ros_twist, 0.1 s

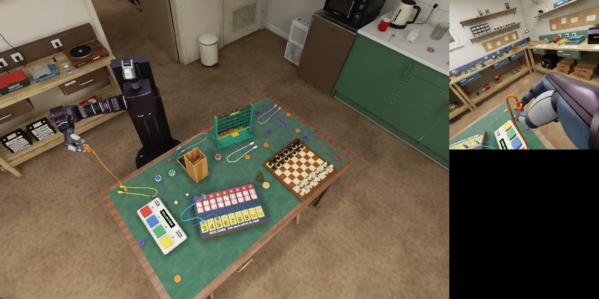R 614 -241 545, 46 71 -53, 84 -54 0, 2, tips 13 29 104, 13 49 106, 5 37 55, -9 35 49, -19 35 44. Base. Camera 1446 153 1472, -56 18 -81, 30 95 0

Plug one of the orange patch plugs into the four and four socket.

twist: {linear: {x: -0.087, y: -0.075, z: 0.022}, angular: {x: 0.00, y: 0.00, z: 0.00}}
gripper: {position: 0.000}
thumb: {thumb_x: 0.000, thumb_y: 0.000, thumb_z: 0.000}
index: {index_x: 0.000, index_y: 0.000, index_z: 0.000}
middle: {middle_x: 0.000, middle_y: 0.000, middle_z: 0.000}
ring: {ring_x: 0.000, ring_y: 0.000, ring_z: 0.000}
little: {little_x: 0.000, little_y: 0.000, little_z: 0.000}
cmd_vel: {linear: {x: 0.000, y: 0.000}, angular: {z: 0.00}}
